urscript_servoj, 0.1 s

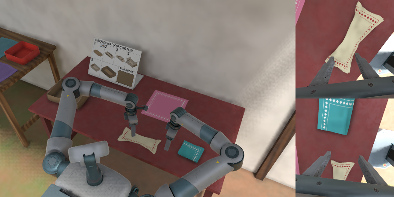R joints 109 40 -101 112 -74 80 -21, 550 -158 897, 0 11 -99, -100 -1 0, 88. L joints 108 28 -104 110 104 -80 28, 548 95 873, 0 0 -100, -76 -64 0, 67. Torso joints 546. Base. Camera -333 -410 2158, 65 30 -70, 43 -90 2
servoj([1.9012, 0.6976, -1.7638, 1.9565, -1.2944, 1.3991, -0.3628]) # right
rq_move(80) # right
servoj([1.8923, 0.4968, -1.8074, 1.9133, 1.8113, -1.4018, 0.4926]) # left
rq_move(122) # left
set_torso([0.546])
set_base([0.000, 0.000, 0.0000])

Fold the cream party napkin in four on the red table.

servoj([1.9005, 0.6999, -1.7647, 1.9565, -1.2947, 1.4012, -0.3651]) # right
servoj([1.8934, 0.4759, -1.8180, 1.9055, 1.8126, -1.3882, 0.6672]) # left
rq_move(132) # left
